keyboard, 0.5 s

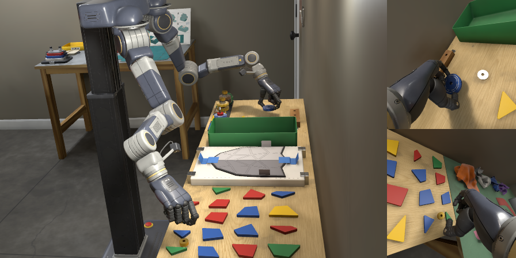R -92 702 1068, 0 100 0, 73 0 -69, 24, tips 16 20 106, 17 74 108, 6 44 74, -10 40 66, -22 39 60. L 282 728 1972, -6 100 -6, -70 0 71, 33, tips 15 -14 111, 16 -79 111, 6 -44 63, -10 -41 57, -22 -41 52. Base. Camera 775, -3 38 93, 100 8 0

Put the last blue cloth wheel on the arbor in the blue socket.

L> a103 r39 s33 e4 x15 middle 0 -1 0 ring 0 -1 -1 little 0 -1 -1
